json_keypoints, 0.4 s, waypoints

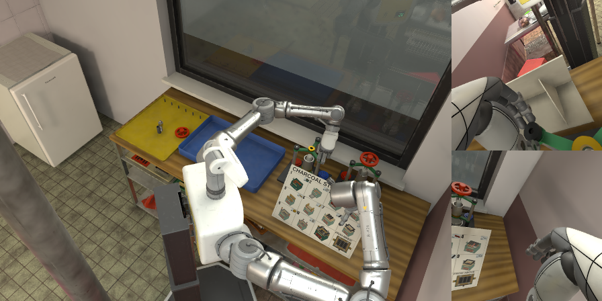R 533 -178 1254, 0 0 -100, 100 0 0, 104, tips 9 -10 133, 25 112 135, 6 113 135, -11 113 131. L 658 283 1038, 0 0 -100, 56 83 0, 25, tips 15 -28 134, 26 -69 135, 6 -70 135, -11 -46 61. Base. Camera -106 -751 2407, 17 65 -74, 96 -27 -1
{"right": {"points": [533.6, -178.0, 1374.3, 471.4, -178.0, 1254.5, 595.1, -178.0, 1254.1], "thumb": [8.8, -10.0, 133.1], "index": [24.9, 112.3, 134.9], "middle": [6.5, 112.7, 135.3], "ring": [-11.3, 113.1, 131.3]}, "left": {"points": [658.0, 282.9, 1158.0, 670.7, 302.0, 1038.1, 645.5, 264.3, 1038.0], "thumb": [14.9, -28.2, 134.4], "index": [25.9, -69.1, 134.9], "middle": [6.4, -70.2, 135.4], "ring": [-10.7, -45.7, 61.3]}, "base": [0.0, 0.0, 0.000]}

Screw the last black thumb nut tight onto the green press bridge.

{"right": {"points": [532.5, -177.0, 1374.9, 470.5, -177.0, 1254.9, 594.2, -177.0, 1254.8], "thumb": [8.8, -9.9, 133.1], "middle": [6.5, 112.7, 135.4], "ring": [-11.4, 113.0, 131.4]}, "left": {"points": [656.6, 285.4, 1158.2, 650.6, 309.0, 1038.2, 661.4, 261.2, 1038.2], "thumb": [14.9, -27.3, 133.3], "index": [25.8, -72.0, 134.9], "middle": [6.4, -73.8, 135.4], "ring": [-10.6, -46.2, 60.6]}, "base": [-0.1, 0.1, 0.001]}
